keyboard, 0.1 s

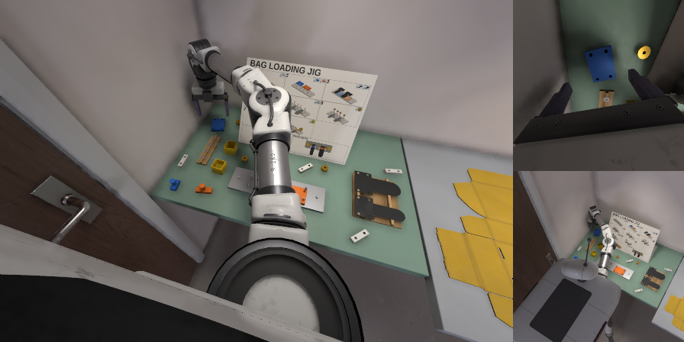R -176 481 649, -1 100 -1, 100 1 2, 103. Base. Camera 1375, 0 81 59, 100 0 0

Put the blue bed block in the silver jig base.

> d1 f1
